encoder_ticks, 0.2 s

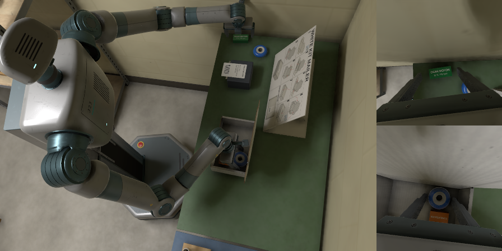R joints 21 10 -43 92 9 -93 58, 565 -88 28, 25 -7 -97, -27 -96 0, 82. L joints 31 37 -24 65 28 -85 84, 627 560 55, 4 25 -97, 99 -16 0, 114. Torso joints 911. Camera 573 -472 1483, -15 36 -92, 98 -3 -17
2286,2163,1561,3095,2146,994,2703,82,2402,2463,1777,2784,2362,1079,3006,114,911

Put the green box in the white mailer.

2302,2165,1574,3162,2159,916,2701,82,2405,2443,1771,2726,2349,1125,3005,114,911
